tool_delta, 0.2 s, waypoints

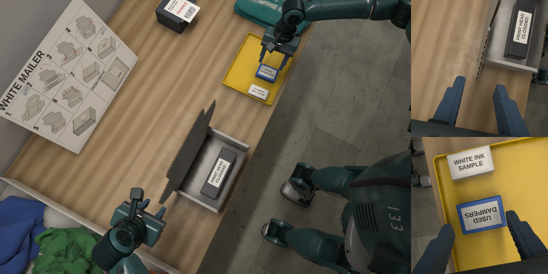R 223 932 511, -11 97 -24, -91 0 42, 63. L -138 784 17, 19 90 38, 89 0 -45, 36. Base. Camera 1824, -1 97 25, 100 1 0

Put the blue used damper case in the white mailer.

R500500501500500500500 L500500500 B500500500
